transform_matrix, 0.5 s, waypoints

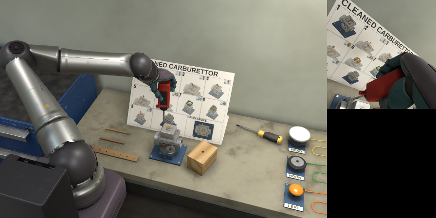R 550 -68 273, 7 -8 -99, 98 -18 8, 33, tips -3 22 121, 22 67 125, 6 74 126, -12 80 121, -28 68 109. Base. Camera -445 -399 1097, 72 23 -65, 30 -95 0
matrix: 0.181 0.981 0.065 0.550 0.981 -0.176 -0.083 -0.068 -0.070 0.079 -0.994 0.273; gripper: 0.033; thumb: -0.003 0.022 0.121; index: 0.022 0.067 0.125; middle: 0.006 0.074 0.126; ring: -0.012 0.080 0.121; little: -0.028 0.068 0.109
base: 0.000 0.000 0.000

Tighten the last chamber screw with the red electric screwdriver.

matrix: 0.179 0.982 0.058 0.548 0.981 -0.174 -0.079 -0.067 -0.067 0.071 -0.995 0.261; gripper: 0.019; thumb: 0.016 0.054 0.113; index: 0.020 0.051 0.121; middle: 0.004 0.063 0.123; ring: -0.012 0.076 0.121; little: -0.028 0.069 0.109
